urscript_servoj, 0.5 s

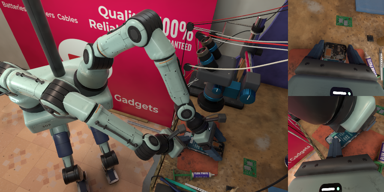R joints -41 72 -5 56 52 42 79, 339 378 780, -14 81 -57, 98 18 0, 0. L joints 2 26 -28 108 44 -18 148, 415 478 773, 51 49 -71, 69 -72 0, 75. Torso joints 230. Camera 693 47 1534, -62 27 -74, 40 92 0
servoj([-0.7241, 1.2605, -0.0914, 0.9820, 0.9104, 0.7337, 1.3761]) # right
rq_move(255) # right
servoj([0.0264, 0.4478, -0.4960, 1.8832, 0.7721, -0.3091, 2.5783]) # left
rq_move(52) # left
set_torso([0.230])

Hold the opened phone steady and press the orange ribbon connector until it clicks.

servoj([-0.7199, 1.2634, -0.0887, 0.9858, 0.9104, 0.7298, 1.3706]) # right
servoj([0.0264, 0.4493, -0.4967, 1.8810, 0.7736, -0.3074, 2.5770]) # left
rq_move(62) # left
